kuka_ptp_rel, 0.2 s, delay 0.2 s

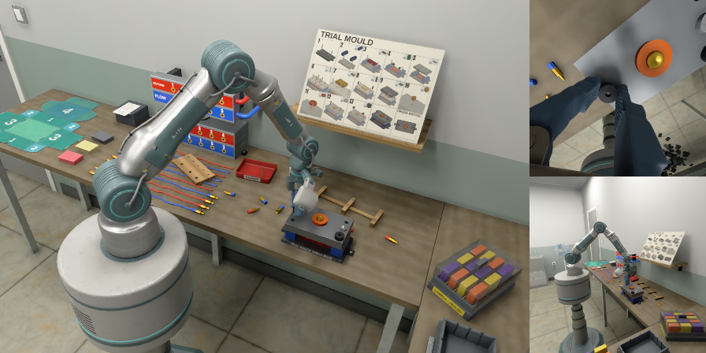R joints 22 42 105 -9 35 -157, 521 -219 117, -5 -7 -100, -61 -79 9, 28. Torso joints 307. Camera -377 -811 1059, 62 51 -60, 65 -76 2

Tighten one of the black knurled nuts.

PTP_REL {A1 0.20, A2 0.18, A3 -0.37, A4 2.69, A5 1.37, A6 22.82}
GRIP(18.4)
